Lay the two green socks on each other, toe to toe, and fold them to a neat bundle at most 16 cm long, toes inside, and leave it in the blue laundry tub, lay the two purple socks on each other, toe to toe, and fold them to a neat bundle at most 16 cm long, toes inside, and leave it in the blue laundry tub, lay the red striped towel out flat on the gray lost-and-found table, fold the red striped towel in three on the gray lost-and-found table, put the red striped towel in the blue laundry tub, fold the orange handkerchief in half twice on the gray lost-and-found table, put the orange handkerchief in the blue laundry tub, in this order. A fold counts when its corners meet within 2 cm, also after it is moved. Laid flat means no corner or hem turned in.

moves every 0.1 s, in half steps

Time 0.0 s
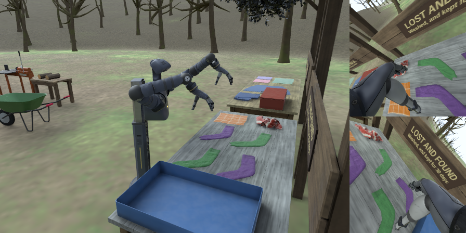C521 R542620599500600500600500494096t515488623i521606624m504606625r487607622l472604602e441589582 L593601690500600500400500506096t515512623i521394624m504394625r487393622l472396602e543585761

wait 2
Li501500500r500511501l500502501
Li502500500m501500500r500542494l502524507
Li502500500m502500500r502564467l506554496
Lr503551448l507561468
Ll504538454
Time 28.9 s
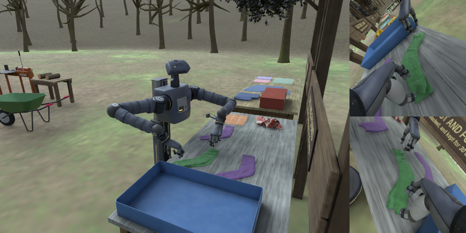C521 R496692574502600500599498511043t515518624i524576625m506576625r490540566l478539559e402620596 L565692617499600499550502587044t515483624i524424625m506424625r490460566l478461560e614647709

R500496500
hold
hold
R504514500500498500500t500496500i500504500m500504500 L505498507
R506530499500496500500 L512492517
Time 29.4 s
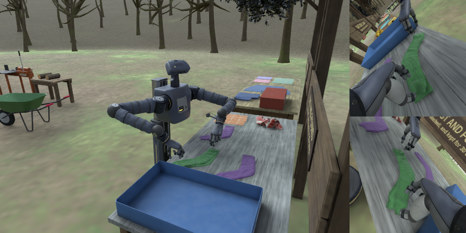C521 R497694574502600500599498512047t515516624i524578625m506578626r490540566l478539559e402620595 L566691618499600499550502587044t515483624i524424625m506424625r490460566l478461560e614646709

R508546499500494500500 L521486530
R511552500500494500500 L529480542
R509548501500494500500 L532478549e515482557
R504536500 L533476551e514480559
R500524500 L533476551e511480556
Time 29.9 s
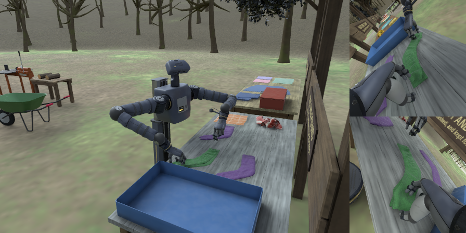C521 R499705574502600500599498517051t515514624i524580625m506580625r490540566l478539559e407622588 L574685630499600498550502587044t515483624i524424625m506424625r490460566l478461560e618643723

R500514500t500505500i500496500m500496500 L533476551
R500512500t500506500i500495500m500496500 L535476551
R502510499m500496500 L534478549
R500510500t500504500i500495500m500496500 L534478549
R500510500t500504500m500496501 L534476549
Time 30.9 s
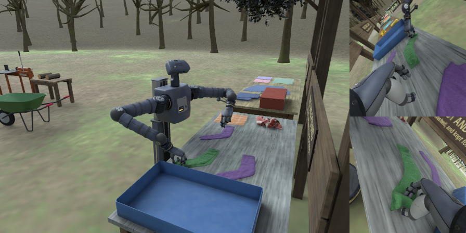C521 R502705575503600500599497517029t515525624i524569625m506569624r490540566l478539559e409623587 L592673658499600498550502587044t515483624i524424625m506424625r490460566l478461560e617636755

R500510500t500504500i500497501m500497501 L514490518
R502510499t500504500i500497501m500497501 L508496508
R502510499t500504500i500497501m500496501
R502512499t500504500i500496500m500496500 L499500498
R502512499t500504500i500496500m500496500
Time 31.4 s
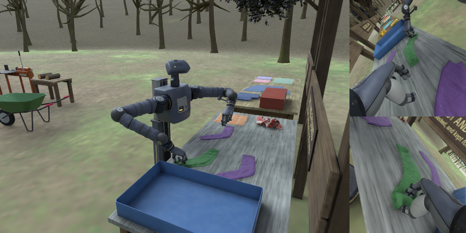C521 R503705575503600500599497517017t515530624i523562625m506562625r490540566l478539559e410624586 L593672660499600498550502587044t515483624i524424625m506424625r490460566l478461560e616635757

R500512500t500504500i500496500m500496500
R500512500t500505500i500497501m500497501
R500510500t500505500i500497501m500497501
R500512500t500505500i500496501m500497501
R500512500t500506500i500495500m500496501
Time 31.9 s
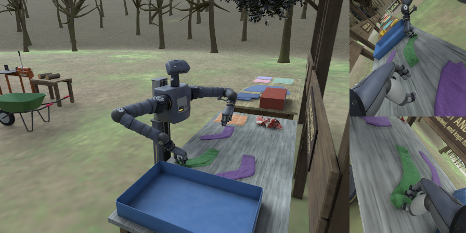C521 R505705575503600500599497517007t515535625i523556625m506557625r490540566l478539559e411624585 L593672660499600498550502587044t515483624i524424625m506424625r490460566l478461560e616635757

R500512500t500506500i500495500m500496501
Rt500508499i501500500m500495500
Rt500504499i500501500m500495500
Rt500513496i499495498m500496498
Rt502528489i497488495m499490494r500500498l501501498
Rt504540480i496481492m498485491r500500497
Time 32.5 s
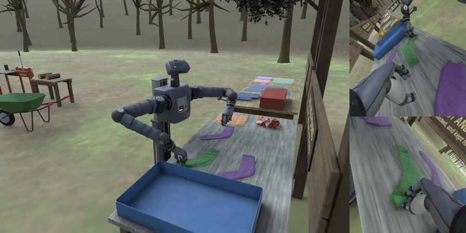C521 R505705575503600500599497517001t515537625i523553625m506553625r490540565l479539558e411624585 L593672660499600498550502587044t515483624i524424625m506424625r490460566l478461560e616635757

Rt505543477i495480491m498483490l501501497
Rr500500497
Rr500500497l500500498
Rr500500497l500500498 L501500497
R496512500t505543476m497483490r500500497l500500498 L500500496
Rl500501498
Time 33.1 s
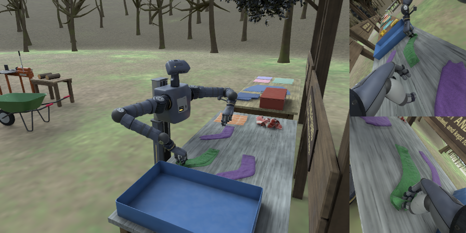C521 R505705575503600500599497517000t515537625i525551625m507553624r490540560l479540554e411624584 L593672659499600498550502587044t515483624i524424625m506424625r490460566l478461560e616635757

Rr500501497l500501498
Rl500501498
Rl500501498
Rr499501499
R496510500
R501502502501498502500r500501499
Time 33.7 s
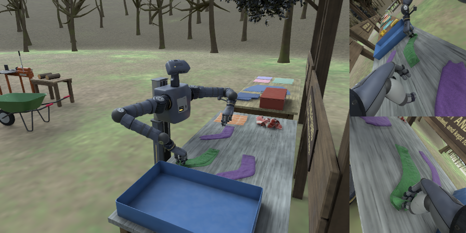C521 R505705575503600500599497517000t515537625i525551625m507553624r490542557l478542551e411624584 L593672659499600499550502587044t515483624i524424625m506424625r490460566l478461560e616635757

R507490506501496502500r500501499
R516468513500494500500
R527448517500490500500t506543477r500501499
R532442519500488500500 L501500502
R538442523500488500500
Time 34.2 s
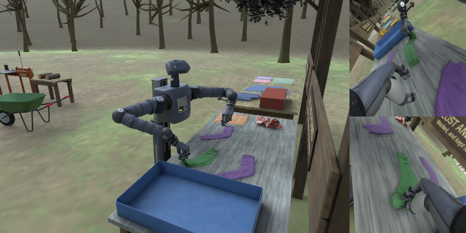C521 R510696579502600500597498524000t514538625i525550625m507553624r490543556l478542551e412625583 L593672659499600499550502587044t515483624i524424625m506424625r490460566l478461560e616635757

R543446525500486500500
R546452526500484500500
R551458528500482500500
R555462531500482500500
R558472534500482500500
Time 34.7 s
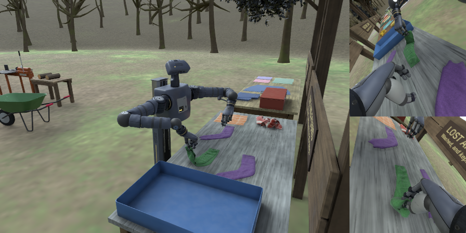C521 R524683586502600500592498539000t514538625i525550625m507553624r490543556l478542551e423628575 L594672659499600499550502587044t515483624i524424625m506424625r490460566l478461560e616635757

R559482536500480500500
R561494535500480500500e573508462
R558506534500480500500
R557520532500480500500
R555532533500482500500
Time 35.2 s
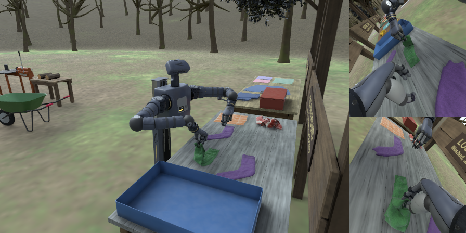C521 R540683596501600501583499555000t514539625i525550625m507553624r490543556l478542551e443632566 L594672659499600499550502587044t515483624i524424625m506424625r490460566l478461560e616635757

R553538534501482497500
R553540532501482497500
R549542529500482500500
R547546528500484500500
R543550525500486500500
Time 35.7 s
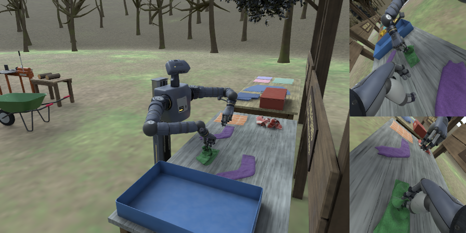C521 R554694604501600502573498569000t515539625i525550625m507553624r490543556l478542551e463639563 L594672659499600499550502587044t515483624i524424625m506424625r490460566l478461560e616635757

R538546523499488498500
R527536517499490498500
R518522512500494500500t506541478
R509510505t504529486i496491495m499491494r500499502l500499501
R501504502t501505496i498507500m499505499r500498507l501498505
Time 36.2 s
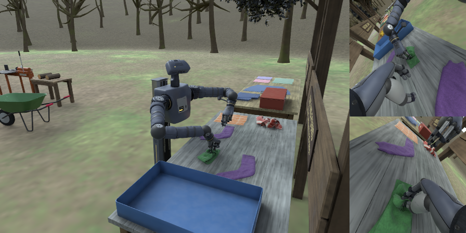C521 R561702608501600501567498574000t515539625i525551625m507553624r490543556l478542551e472644564 L594672659499600499550502587044t515483624i524424625m506424625r490460566l478461560e616635757

Rt500487500i500516501m500515501r500498506
Rt500483500i500517500m499516502l501499506
Rt500481501i499515500m500514502r500500502l500499504
Rt500487500i499506500m500505501r500500502
Rt500492499m500500499r500500502l500500502
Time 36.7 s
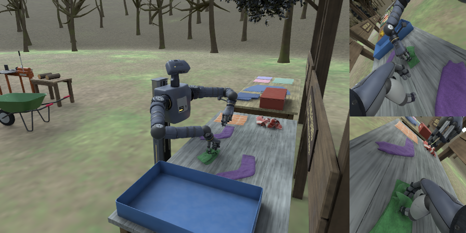C521 R561703609501600502567498574032t515523624i524570625m506571626r490541563l479539558e472644564 L594672659499600499550502587044t515483624i524424625m506424625r490460566l478461560e616635757

Ri500499500m500498499r500500502
Rt500503500m500499500r500500502
Rt501509500i500497500m500497500
Rt502519497i499492498m500493498r500500498l500500497
Rt502527492i499487496m500488495r500500497l501500497
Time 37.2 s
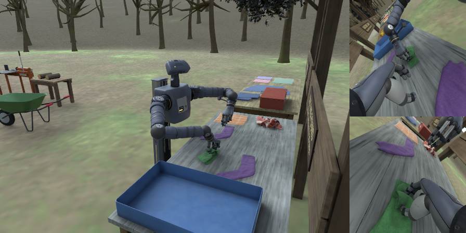C521 R561703609501600502567498574024t516527623i523567625m506567625r490540565l479539559e472644564 L594672659499600499550502587044t515483624i524424625m506424625r490460566l478461560e616635757

Rt501520494i499489497m500490496
Rt500506499i500496500m500496500r500500497l501501497
Rt499496503i500500502m500500502r500500497
Rt499495503m500501502
Rt499495502m500500501r500500497l500500498
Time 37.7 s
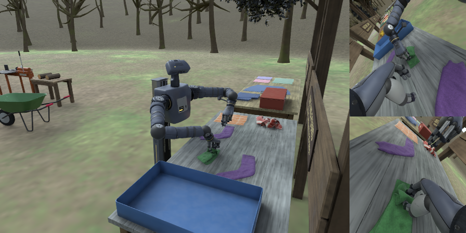C521 R561703609501600502567498574006t516538622i523560624m506560624r490540560l479540555e472644564 L594672659499600499550502587044t515483624i524424625m506424625r490460566l478461560e616635757

Ri501499500m500499501r500501498l500500498
Rt500497501i501500500l500501499
Rt500497501r499501501l500500501
Rr499500502l500500502
Rt500498501m500501501r500500503l500499503
Rr500500503
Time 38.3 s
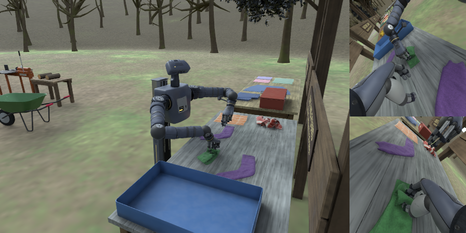C521 R561703609501600502567498574011t515533624i524559625m506560625r490541561l478540556e472644564 L594672659499600499550502587044t515483624i524424625m506424625r490460566l478461560e616635757

Rm500501500r500500503
R503500503i500500501l501500501
R506500508l501500501
R511498515r500499501l500500501e515496500
R514498522m500499500e520496500
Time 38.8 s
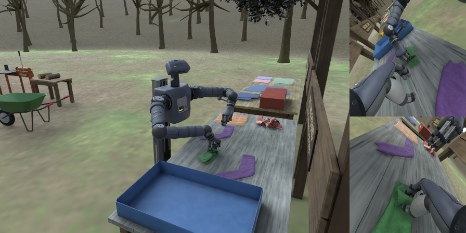C521 R563702611501600502567498574012t515532624i524560626m506560625r490540564l479540557e474644564 L594672659499600499550502587044t515483624i524424625m506424625r490460566l478461560e616635757

R515490524l500500501e522496501
R513476521r500500501e517490499
R505464507t500498500i500502500m500502500
R493458490t500491501i500510501m500510501r500500501l500499501
R480466469500504500500t500484501i500517500m500517501r500500501
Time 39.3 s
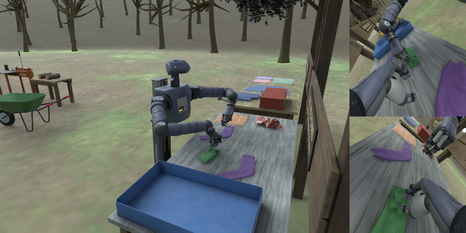C521 R564694612501600501568498574023t515528625i524565626m506565625r490540565l478539559e477641563 L594672659499600499550502587044t515483624i524424625m506424625r490460566l478461560e616635757

R469480448500508500500t500484500i500517499m500517500r500500501l500500501
R461492434500508500500i500511499
R458498427500508500500
R458502427500508500500
R459502430500510500500e445488504
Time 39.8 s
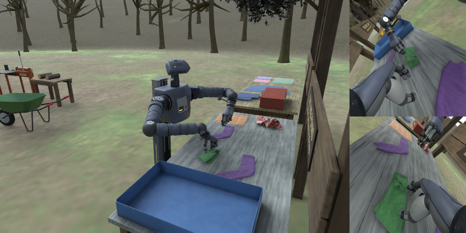C521 R554693595502600501573498568050t515514624i524579625m506579625r490540566l478539559e460639563 L594672659499600499550502587044t515483624i524424625m506424625r490460566l478461560e616635757

R467502442500508500500e456486504
R476500460500504500500
R489500479
R497500493
hold
hold
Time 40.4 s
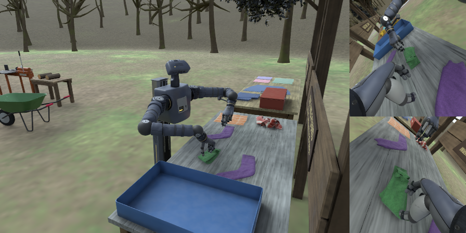C521 R549693586502600501575498566050t515514624i524579625m506579625r490540566l478539559e453637564 L594672659499600499550502587044t515483624i524424625m506424625r490460566l478461560e616635757

R497512499
R494526496
R491542493
R489550494
R491542495
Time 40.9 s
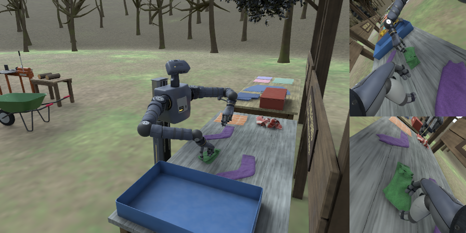C521 R547701585502600501575498566050t515514624i524579625m506579625r490540566l478539559e453640564 L594672659499600499550502587044t515483624i524424625m506424625r490460566l478461560e616635757

R497530497
R498522501
R498516501t500506500i500496500m500496500
R500516500i500495500m500496500
R500514500t500506500m500496500
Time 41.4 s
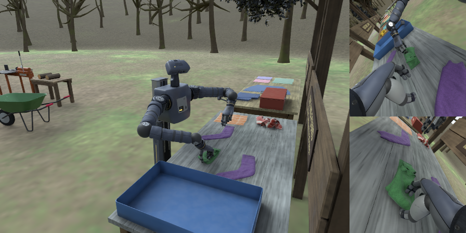C521 R547705585503600502575497566046t515517624i524578625m506577625r490540566l478539559e453641565 L593672659499600498550502587044t515483624i524424625m506424625r490460566l478461560e616635757

R500514500t500504500i500496500m500496500
R501514502t500504500i500496501m500496501
R501514502m500496501
R500514500t500504500i500497501m500496501
R500514500t500504500i500496500m500495500
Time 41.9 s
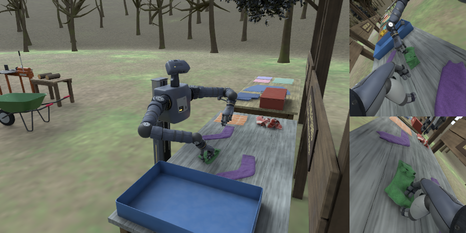C521 R548705586503600502575496566033t515523624i524572625m506571625r490540566l478539559e453642564 L593672659499600498550502587044t515483624i524424625m506424625r490460566l478461560e616635757

R501516502t500504500i500496500m500495500
R501516502t500504500i500496500m500494500
R501514502t500505500i500497501m500495500
R501514502t500505500i500497501m500495500
R501516502t500506500i500497501m500495500
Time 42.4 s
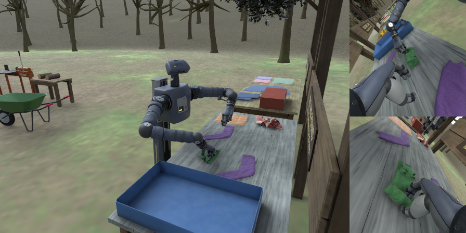C521 R549705587503600502575496566022t515528625i524566625m506564625r490540566l478539559e455642564 L593672659499600498550502587044t515483624i524424625m506424625r490460566l478461560e616635757

R501516502t500506500i500496500m500495500
R500516500t500506499i500496500m500495500
R500516500t501507499i500496500m500495500
R500516500m500495500
R500516500t501506500i500497501m500494500
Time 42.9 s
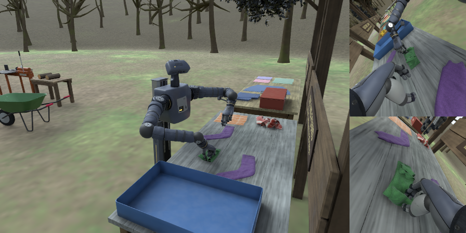C521 R550705588503600502575497566011t514533625i524560625m507558626r490540566l478539559e456642564 L593672659499600498550502587044t515483624i524424625m506424625r490460566l478461560e616635757

R500516500t501501500i500502501m500494500
R500516500m500494499
R501516502t501502499
Rt502520494i499494498m499493496r500500499l501500499
Rt504534487i498487496m498487493r500500497l501500497
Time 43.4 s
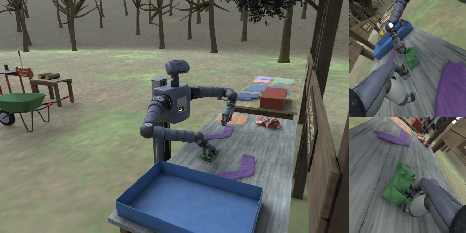C521 R551705588503600501575497566008t514532625i523558624m507553625r490540566l478539559e457642564 L593672659499600499550502587044t515483624i524424625m506424625r490460566l478461560e616635757

R497516499t506543478i497482492m498483489
Ri497484493r500500497
Rt508540479r500500497l501500498
Rl501501498
Rr500500497l500501498
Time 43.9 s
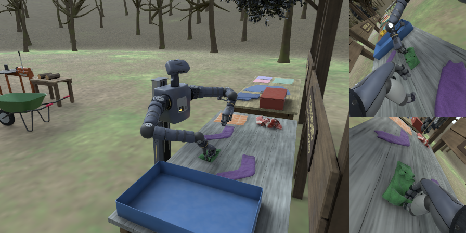C521 R551705588503600501575497566003t512536624i522554623m506554625r490540561l479540555e457642564 L593672659499600499550502587044t515483624i524424625m506424625r490460566l478461560e616635757

Ri498486494r500500497l500500498
R499508503l500500498
R500500504r500501498l500501498
R503484512m499481489l500501498
R508462518t508540479r500501498e509482496
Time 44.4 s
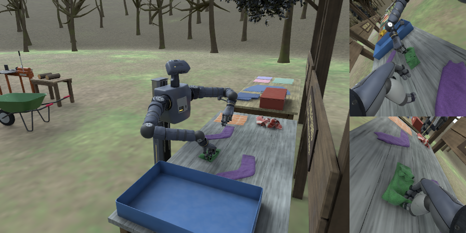C521 R551702590502600501575498566003t512536624i522554624m506554625r490541558l479541552e457642564 L594672659499600499550502587044t515483624i524424625m506424625r490460566l478461560e616635757

R513446525500498500500r499501499l500501499e513476495
R515442531500496500500i498486493
R518448538500494500500r499502499
R522458543500494500500
R525474548500494500500
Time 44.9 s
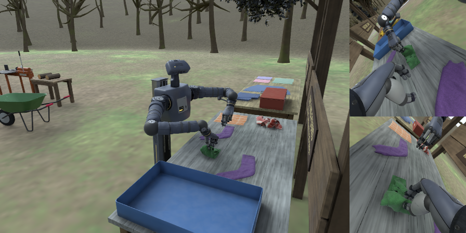C521 R557689600502600501572498569003t513536624i522554624m506554625r490543556l478542551e463637563 L594672659499600499550502587044t515483624i524424625m506424625r490460566l478461560e616635757

R526490550500494500500
R525510553500494500500
R524528551500494500500
R524540546500494500500
R521544539500496500500e537518506
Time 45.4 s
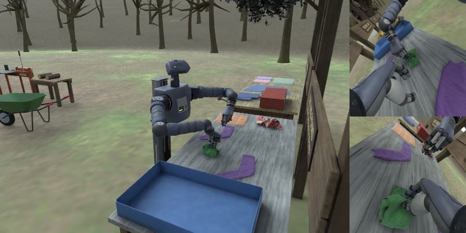C521 R563694612501600501569498573003t513536624i522554624m506554625r489543556l478542551e475641563 L594672659499600499550502587044t515483624i524424625m506424625r490460566l478461560e616635757

R516538532500496500500e530510505
R509528522e519512505
R505516511t507536482i498488495m499484491e510512504
R502506504t504518492i500499499m500496496r501498503l500500502e503504501
Rt503497499i501511502m500510500r500499505l501497505
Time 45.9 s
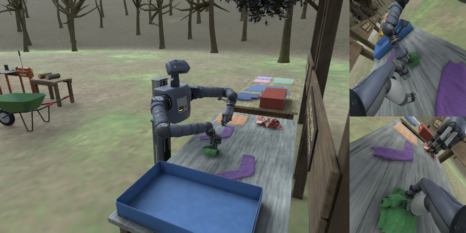C521 R565700617501600501567498574004t513536624i522556624m506555625r490542558l478542552e480643564 L593672659499600499550502587044t515483624i524424625m506424625r490460566l478461560e616635757

Rt502488500i502515501m500515500r500498506l501498504
Rt502485501i501514501m500515501l501498506
Rt501486501m500509501r500500502
Rt501490500i500502500m500502500r500500502
Ri500499500r500500502
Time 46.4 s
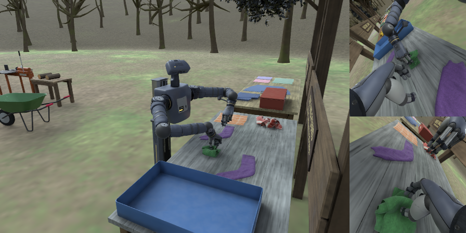C521 R565700617501600501567498574034t515521624i524571625m506571625r490541564l479539559e480643564 L594672659499600499550502587044t515483624i524424625m506424625r490460566l478461560e616635757

Rr500500502l500500501
Rt500499500m500499500r500500502
Rt500500501
Rt500501501
Rt500501501
Rt500502500
Rt500502500
hold
Rt500502500
hold
R502502504
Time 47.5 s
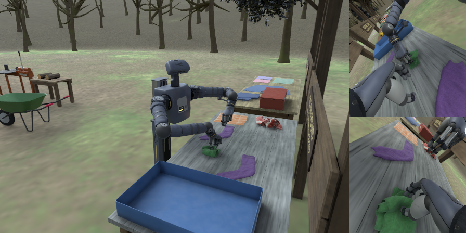C521 R565700617501600501567498574030t515524624i524569625m506569625r490540566l479539560e480643564 L594672659499600499550502587044t515483624i524424625m506424625r490460566l478461560e616635757

R505502507
R508500514
R513500521
R513500521
hold
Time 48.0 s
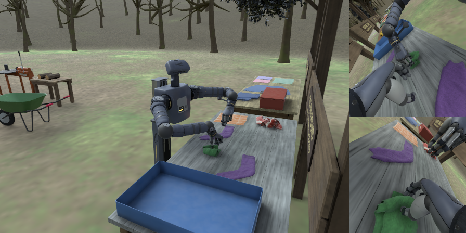C521 R568700621501600501567499574030t515524624i524569625m506569625r490540566l479539560e483644565 L594672659499600499550502587044t515483624i524424625m506424625r490460566l478461560e616635757

hold
hold
Rt500501500
hold
L499500503
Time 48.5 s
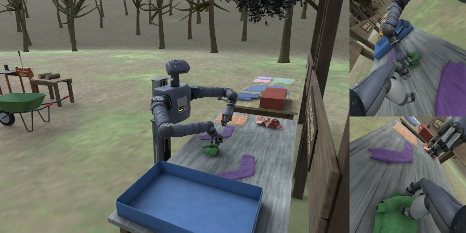C521 R568700621501600501567498574030t515524624i524569625m506569625r490540566l479539560e484644565 L594672659499600499550502587044t515483624i524424625m506424625r490460566l478461560e616635757

L499500503
Rt499501500
hold
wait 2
R506490508
R509480516
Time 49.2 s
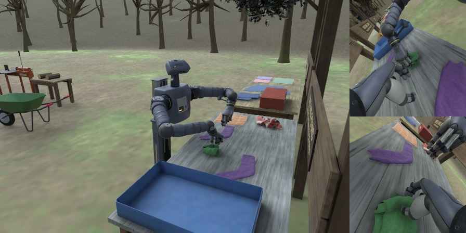C521 R568699622501600501567498574030t514525624i524569625m506569625r490540566l479539560e484643565 L593672659499600499550502587044t515483624i524424625m506424625r490460566l478461560e616635757

R507466512
R502460506t501500500
R501464502
R499476498t501495500i500504500m500504500
R494492492500504500500t500487500i500512500m500512500
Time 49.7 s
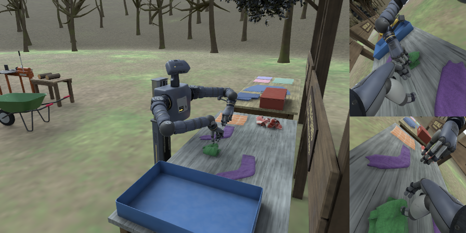C521 R569690623501600501567498574034t515523625i524572625m506572625r490540566l479539560e486640565 L593672659499600499550502587044t515483624i524424625m506424625r490460566l478461560e616635757

R489504479500512500500t500479500i500520500m500520500
R479514461500520500500t500475500i500524500m500525500e455494491
R468520446500528500500t500475499i500522500m500526500
R465522439502532499500t500483498i500514499m500517500
R464524435500534500500i500507499
